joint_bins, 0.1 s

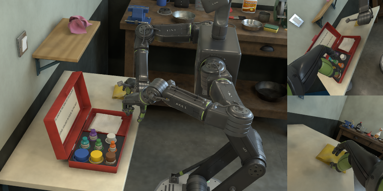R joints 88 -1 -127 96 -111 114 8, 436 -113 873, 38 -31 -87, 10 -92 37, 30, tips 15 24 124, 24 70 125, 6 69 125, -10 41 66, -22 39 59. L joints 82 105 -74 130 107 -53 -16, 339 338 1054, 8 -6 -100, -78 62 -9, 39, tips 15 -20 125, 23 -74 125, 6 -74 125, -10 -40 66, -22 -40 59. Torso joints 440. Base. Camera 210 1626 1965, 6 -84 -53, -99 -10 5

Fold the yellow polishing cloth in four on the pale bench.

128 128 128 128 128 128 128 88 128 128 128 128 128 128 128 128 128 128 128 128 128 128 128 128 128 128 128 128 128 128 105 128 128 128 128 128 128 128 128 128 128 128 128 128 128 128 128 128 128 128
